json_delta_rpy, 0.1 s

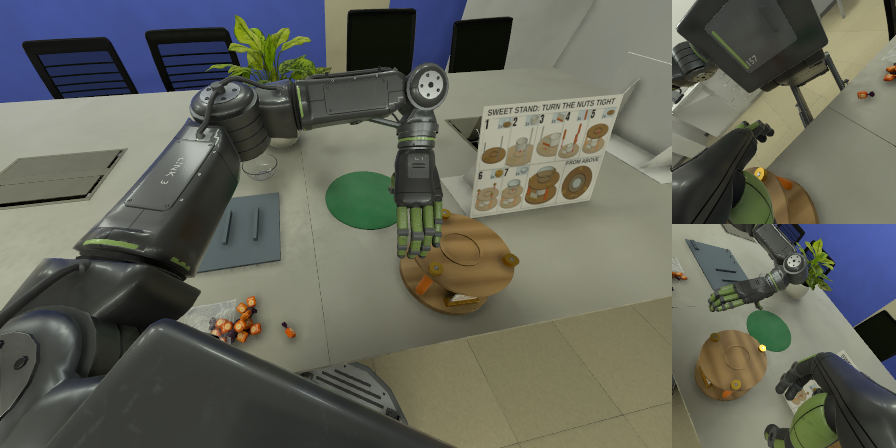R 423 -319 344, -2 -2 -100, 51 86 -3, 36, tips 15 21 125, 23 72 125, 6 73 125, -10 40 66, -22 39 60. L 403 11 175, 0 -1 -100, 95 32 -1, 96, tips 15 36 107, 21 -128 108, 4 -129 109, -13 -130 105, -31 -125 84. Base. Head 20 50. Camera 95 25 513, 60 22 -77, 34 -94 0

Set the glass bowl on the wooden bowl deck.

{"right": {"position": {"x": -0.3, "y": -0.5, "z": 0.0}}, "left": {"position": {"x": 9.5, "y": 22.0, "z": -2.4}, "rotation": {"roll": 0.1, "pitch": 0.0, "yaw": 8.5}}}
